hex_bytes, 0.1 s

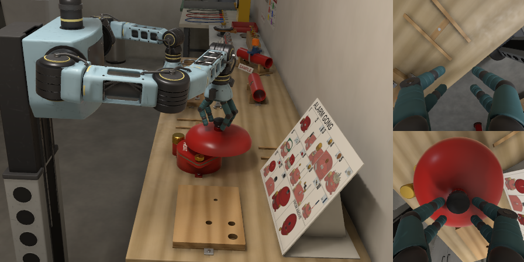R 87 573 1331, 0 100 0, 86 0 -51, 45, tips 19 -31 131, 19 31 131, -19 30 131, -19 -30 131. L -72 613 1696, 0 100 0, -71 0 -70, 44, tips 18 30 131, 19 -30 131, -19 -29 131, -19 30 131. Base. Camera 733, 2 41 91, 100 -4 0

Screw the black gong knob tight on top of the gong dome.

8088348018017FE52B98A8008008008008008008008008008008008008008008008008008009B2800800800800800800800800800800800800800800800
